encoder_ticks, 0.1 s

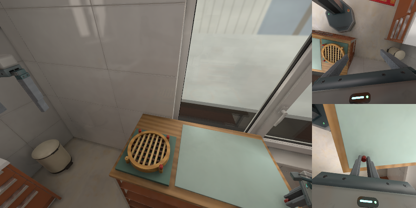R joints 81 104 -120 110 -103 53 -46, 262 -654 43, 0 -1 -100, 82 -57 0, 21. L joints 128 67 -99 108 113 -110 44, 475 424 500, 0 0 -100, 0 100 0, 128. Torso joints 798. Base. Camera 141 -7 739, 81 -6 -59, -7 -100 0
2968,3231,688,3296,876,2655,1527,21,3507,2810,924,3280,3335,795,2553,128,798,0,0,2048

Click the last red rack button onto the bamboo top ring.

2982,3215,706,3392,826,2711,1649,0,3506,2809,923,3280,3334,796,2552,128,798,0,0,2048
